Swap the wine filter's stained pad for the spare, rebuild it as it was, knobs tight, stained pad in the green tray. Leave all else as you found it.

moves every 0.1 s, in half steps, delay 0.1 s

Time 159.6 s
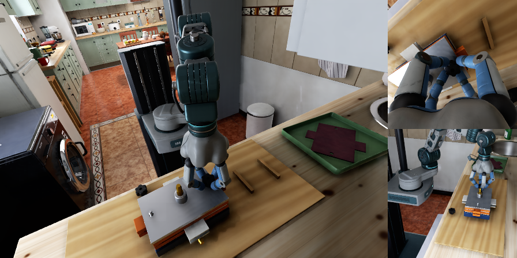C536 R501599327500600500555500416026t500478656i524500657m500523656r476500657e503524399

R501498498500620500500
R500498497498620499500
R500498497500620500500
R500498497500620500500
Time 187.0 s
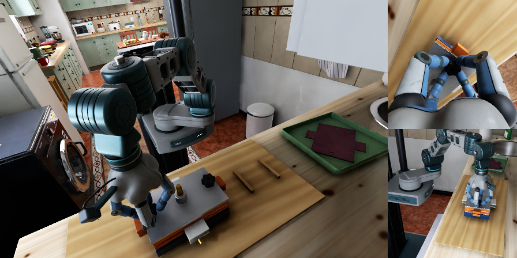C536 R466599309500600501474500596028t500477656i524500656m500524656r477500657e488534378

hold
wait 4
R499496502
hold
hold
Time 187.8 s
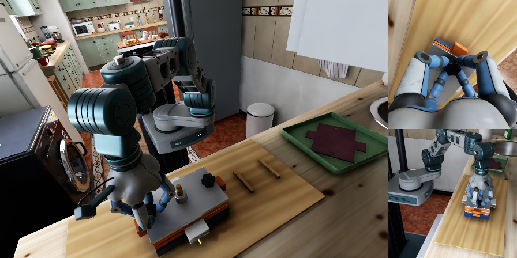C536 R466598309500600500478500598028t500477656i524500656m500524656r477500657e488534378

Rt500510495i482500491m500482491r519500490
R499496502500496500500t500501500i500500501m500501500r501500500
R499496502500480500500t500498500i502500500m500502500r498500500
R500496500500460500500t500496500i504500500m500504500r496500500
R500498500498426499500
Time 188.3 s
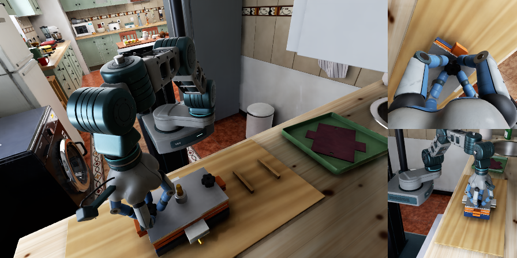C536 R466598309500600500468500595033t500474657i527500657m500527657r474500658e488534378

R500500500498398499500
R499500502500384500500
R500500500500382500500t500499500i501500500m500501500r497500500
R501500498500382500500t500498500i501500500m500502500e503508500
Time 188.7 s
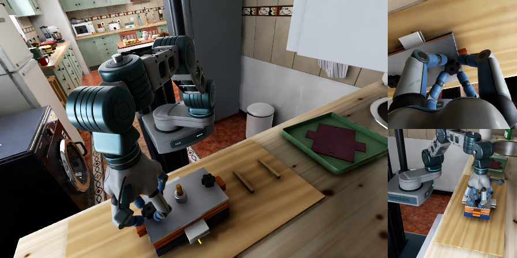C536 R466598309500600500412500548038t500472656i529500657m500529657r472500657e488533378

R500500500500382500500t500498501i502500501m500502501r497500500
R500500500500380500500t500498501
R497500500500382500500m500501501
R498500499500382500500i501500500m500501500
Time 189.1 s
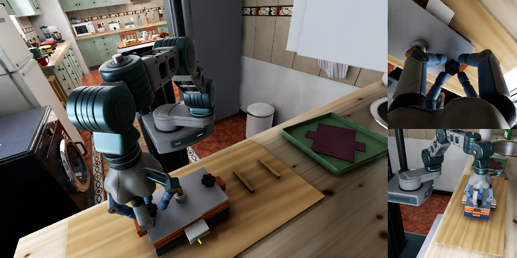C536 R466598309500600500407500463042t500470657i531500657m500531657r469500657e488534378

R500500500500382500500t500499500
R502500501500382500500
R500500500500382500500
R500500500500382500500
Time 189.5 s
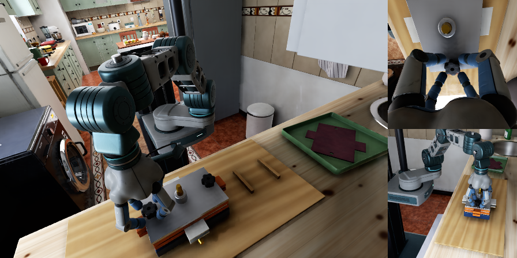C536 R466598309500600500469500405044t500469657i531500657m500531657r469500657e488533378

R500500500500382500500
R500500500500382500500
R500500500499382502500
R500500500499382502500
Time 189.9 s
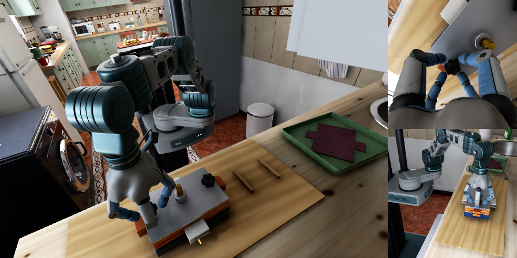C536 R466598309501600500553500415044t500469657i531500657m500531657r469500657e487533378

R500500500502380501500
R500500500502380501500e505506497
R501500498500382500500
R502500501500382500500
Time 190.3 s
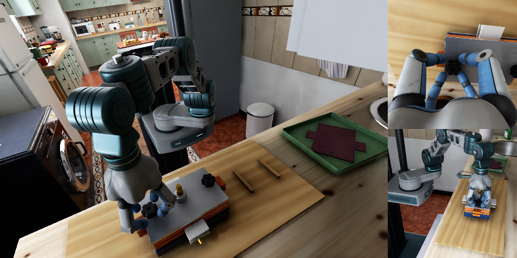C536 R466598309500600500599500488044t500469657i531500657m500532657r469500657e488534378

R500500500500382500500
R500500500500382500500e503504500
R500498500500390500500
R500500500500430500500
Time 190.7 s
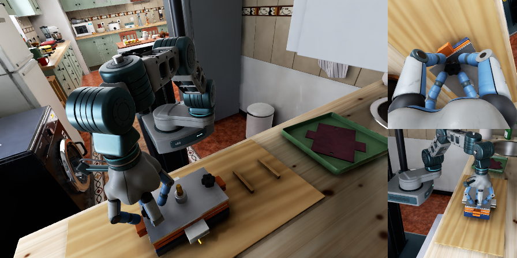C536 R466598309500600500580500560044t500469657i531500657m500532657r469500657e488534378

R500500500499474502500
R500500500
hold
Rt500504500i495500500m500496500r505500500
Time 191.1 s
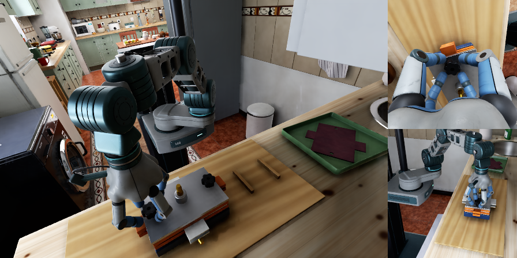C536 R466598309499600500558500582044t500469657i531500657m500532657r469500657e488533378

hold
R500500500500502500500t500504500i495500500m500496500
Rt500504500i495500500m500496500r505500500
R500500500500506500500t500504500i495500500m500496500r505500500
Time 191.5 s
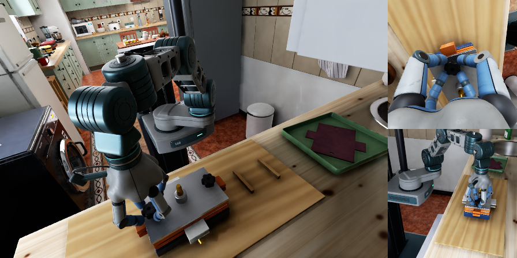C536 R466598309499600500558500581036t500473657i527500658m500528657r473500657e488533378

R500500500500522500500t500504500i501500500m500496500r499500500
R500502500500546500500t500504500i501500499m500495500r499500499
R500502500500578500500t500504498i490500496m500493497r510500496
R500500500500606500500t500513493i476500489m500479489r524500489
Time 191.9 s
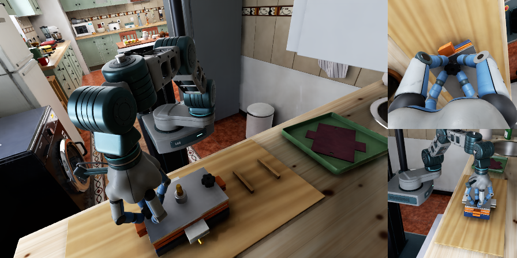C536 R466598309499600500577500564030t500476658i527500658m500525658r473500658e488533378

R500500500498618499500t500521487i465500480m500467479r535500480
R500500500498620499500t500522487i464500478m500465478r536500478
R500500500500618500500t500521488i464500478
R500500500501620498500
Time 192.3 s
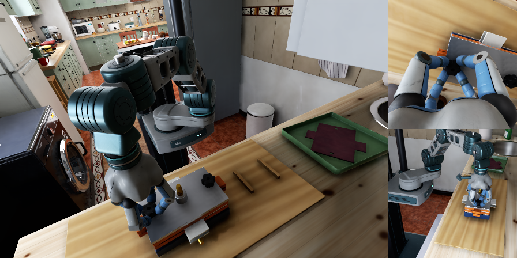C536 R466598309500600500599500484026t500478656i524500657m500523657r476500657e488534378

R500498500500620500500e501506498
R500498500500620500500
R501500498500620500500
R500500500500618500500
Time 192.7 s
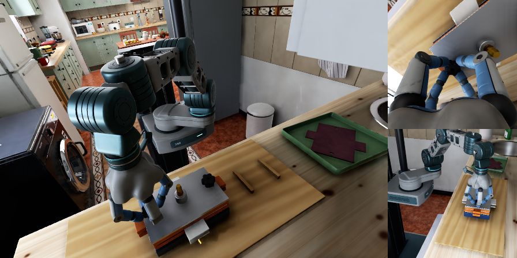C536 R466598309500600500550500414026t500478656i524500657m500523657r476500657e488534378

R500500500500618500500
R498500499500620500500
R498498499500620500500
R498498499500620500500
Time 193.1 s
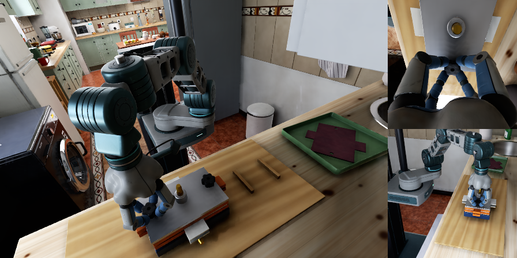C536 R466598309500600500465500406026t500478656i524500657m500523657r476500657e488534378

R498500499500620500500
R498500499500620500500e500506500
R498498499500620500500
R500498500498620499500
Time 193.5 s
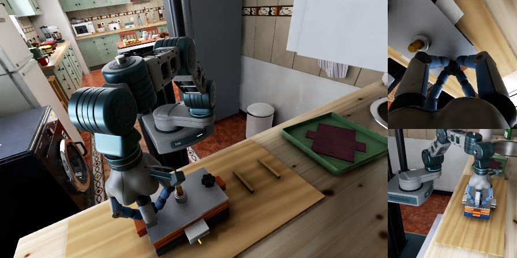C536 R466598309500600500405500468026t500478656i524500657m500523657r476500657e488534378

R500500500498620499500
R500500500500618500500
R500500500500618500500e501502498
R500498500500620500500
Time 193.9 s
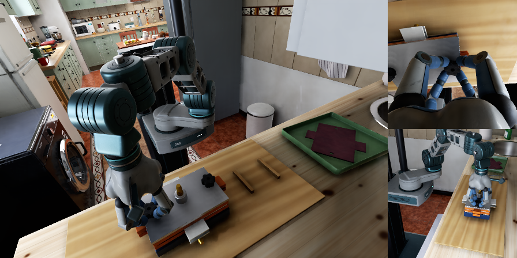C536 R466598309500600500415500553026t500478656i524500657m500523657r476500657e488533378

R499498502500620500500
R500500500500612500500
R499500502500570500500t500520490r536500478
R500498500500526500500
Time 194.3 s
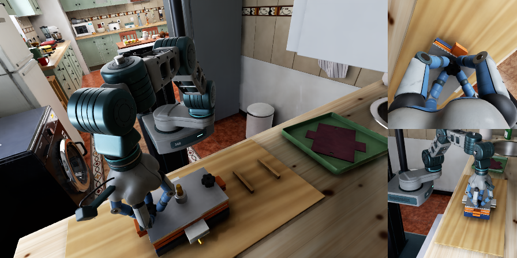C536 R466598309500600500481500598026t500478656i524500657m500523657r476500657e488534378

hold
hold
Rt500515493i472500485m500474485r528500485
R500498500500494500500t500505498i490500496m500491496r510500496
R500498500500478500500t500499500i501500500m500501500r499500500
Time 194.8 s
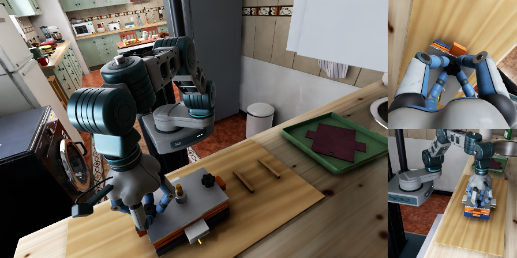C536 R466598309500600500486500599026t500478656i524500657m500523657r476500657e488534378

R500498500500458500500t500497500i503500500m500503500r497500500
R500500500500426500500t500495500i505500500m500505500r495500500
R500500500498398499500e500506503
R500500500500384500500t500498500
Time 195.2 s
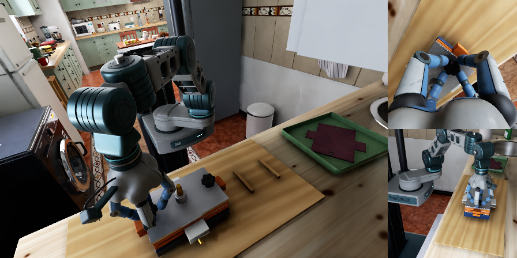C536 R466598309500600500455500589033t500474656i528500657m500526657r472500657e488533378

R499500502500380500500
R500500500500380500500t500499500m500501500
R498500499500382500500t500498501i501500500m500502500r499500500e500504500
R500500500500382500500t500497501
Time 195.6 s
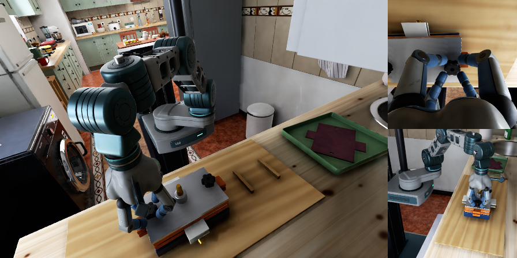C536 R466598309500600500403500523038t500472656i530500657m500529657r470500657e488533378

R502500501500380500500
R500498500500380500500
R500500500502380501500t500499500
R500500500502380501500
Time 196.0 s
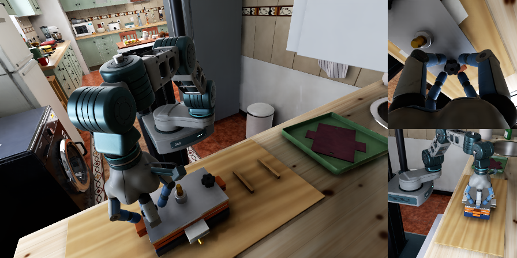C536 R466598309500600499421500439043t500469657i531500657m500531657r469500657e488533378

R500500500500382500500e501508498
R499500502500382500500
R500500500500380500500
R501500498500380500500
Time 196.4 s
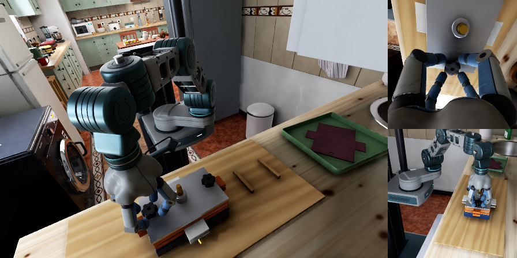C536 R466598309500600500497500400043t500469657i531500657m500531657r469500657e488534378

R498500499502382501500
R499500502502382501500
R502500501500380500500e503504500
R500500500500380500500
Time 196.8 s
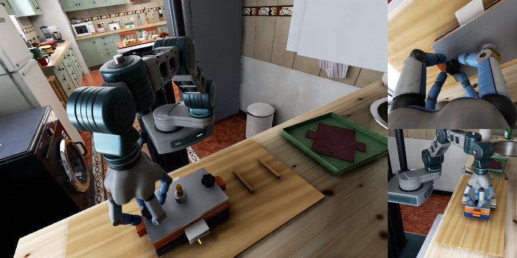C536 R466598309500600500575500434043t500469657i531500658m500531657r469500657e488533378

R500500500500382500500
R501500498500382500500
R500500500500380500500e503502500
R500500500500380500500
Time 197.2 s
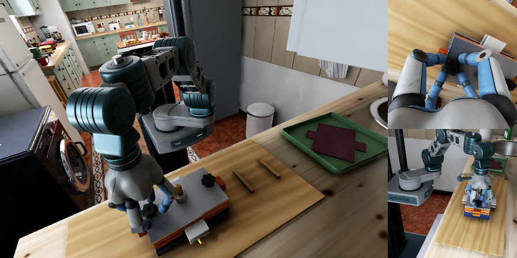C536 R466598309500600500599500516043t500469657i531500657m500531657r469500657e488533378

R500500500500388500500
R500500500500430500500
hold
R500500500499496502500
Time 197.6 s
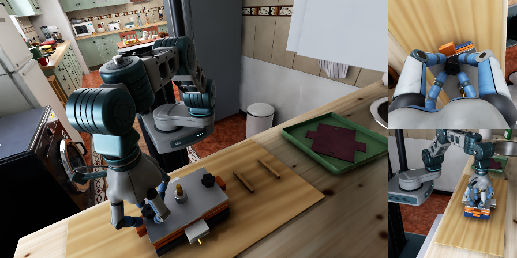C536 R466598309500600501561499579043t500469657i531500657m500531657r469500657e488533378

hold
R500500500
Rt500504500i495500500m500496500r505500500
R500500500500502500500
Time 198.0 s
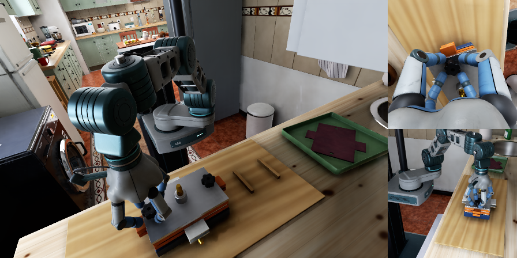C536 R466598309500600500560500580043t500469657i531500657m500531657r469500657e488533378

Rt500504500i495500500m500496500r505500500
R500500500500502500500t500504500i495500500m500496500r505500500
R500500500500506500500t500504500i499500500m500496500r502500500
R500500500500522500500t500504500m500496500r500500499
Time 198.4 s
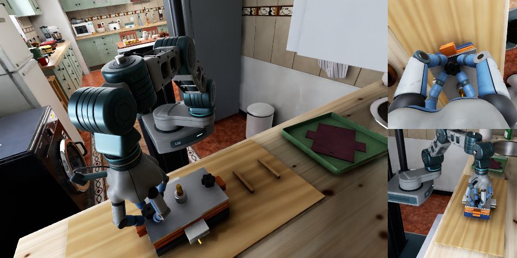C536 R466598309500600500561500579034t500473657i527500658m500527657r473500658e488533378

R500500500500546500500t500504500i500500499m500496500r500500499
R500500500500578500500t500500499i497500499m500499500r503500499
R500500500500604500500t500508496i483500493m500486494r517500494
R500502500500614500500t500517491i470500485m500473485r529500485
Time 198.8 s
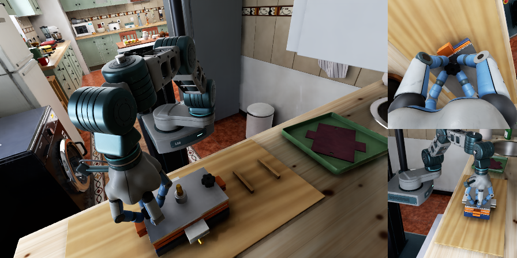C536 R466598309499600500584500555029t500476658i527500658m500525658r473500657e488533378

R500500500498616499500t500523487i463500477m500465477r537500477
R500500500498618499500m500466478r536500478e498506499
R500500500500618500500t500521488
R500498500500618500500
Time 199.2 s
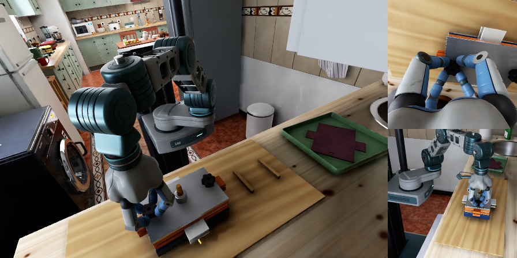C536 R466599309500600500596500473025t500479656i525500657m500522656r476500657e488534378

R500498500500618500500
R500498500500618500500
R500498500500616500500
R500498500500616500500
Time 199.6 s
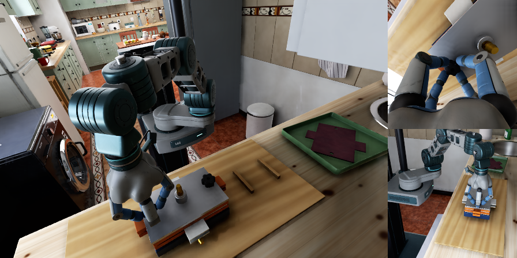C536 R466599309500600500541500409025t500479656i525500657m500522656r476500657e488534378

R498498499500618500500
R498498499498618499500
R498498499498618499500
R500498500500618500500
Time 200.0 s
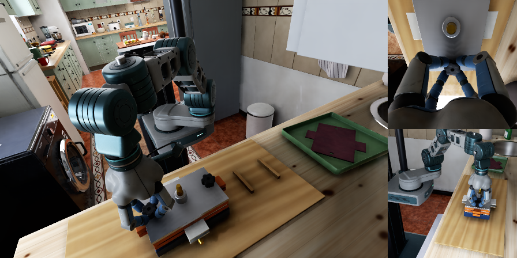C536 R466599309500600500457500410025t500479656i525500657m500522656r476500657e488534378

R498498499500618500500e501506498
R498498499500616500500
R500498500500616500500
R500498500500618500500
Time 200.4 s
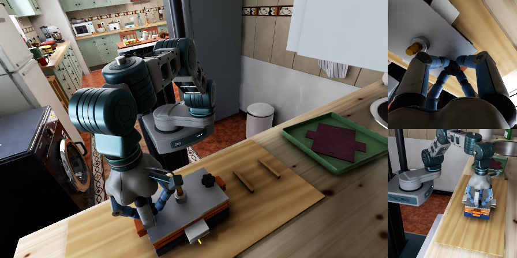C536 R466599309500600500406500465025t500479656i525500657m500522656r476500657e488535378

R500498500498618499500
R500498500500618500500
R500498500500618500500
R500498500500618500500e502502501
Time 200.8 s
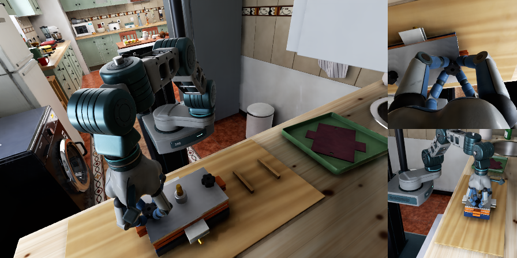C536 R466599309500600500418500558025t500479656i525500657m500522657r476500657e488534378

R500498500499610502500
R500498500500570500500
R500498500500528500500
hold
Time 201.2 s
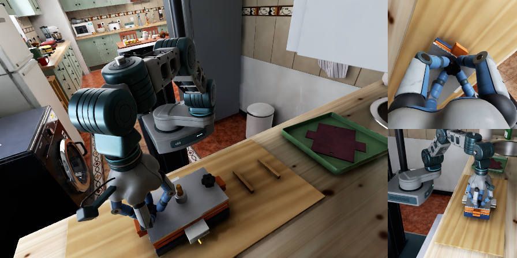C536 R466599309500600500473500596025t500478656i525500657m500523657r476500657e488534378

hold
R500498500500530500500
R500498500500554500500
R500498500500542500500
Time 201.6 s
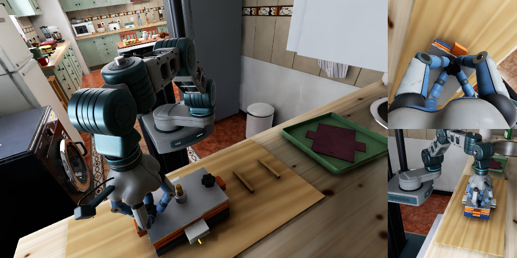C536 R466599309500600500484500599026t500478656i525500657m500523657r476500657e488534378

hold
R499498502500508500500
Rt500520489i465500478m500465477
hold
